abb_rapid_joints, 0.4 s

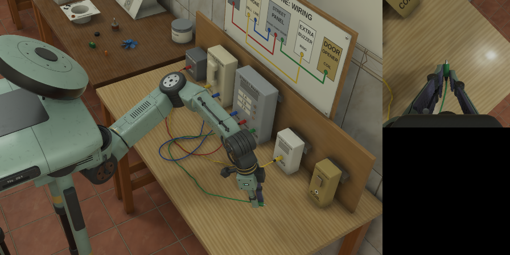R joints -16 109 78 107 -99 -85 -48, 617 -347 75, 20 -19 -96, -72 -69 -2, 13. Torso joints 573. Base. Camera -34 -1025 1236, 38 63 -68, 86 -51 1
MoveAbsJ [-15.6,108.8,78.1,106.7,-99.2,-85.5,-47.5], vmax, fine, tool0;
g_MoveTo 12.9;
Set_torso [573.0];
Set_base [0.0,0.0,0.0];

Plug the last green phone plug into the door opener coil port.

MoveAbsJ [-6.7,108.2,81.7,91.6,-94.7,-89.3,-65.6], vmax, fine, tool0;
g_MoveTo 0.1;
Set_base [-0.1,0.0,0.0];
